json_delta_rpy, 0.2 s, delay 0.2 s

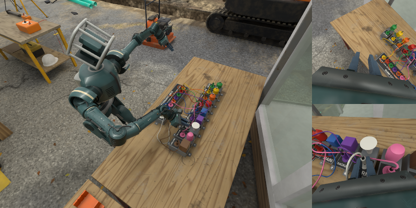R 646 -59 85, 77 20 -61, 25 -97 1, 14. L 407 451 306, 57 24 -79, 40 -92 1, 27. Base. Camera 686 -720 988, -24 63 -74, 95 31 -4

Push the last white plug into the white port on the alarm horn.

{"right": {"position": {"x": -0.4, "y": 0.1, "z": -3.3}, "grip": 0.00}}
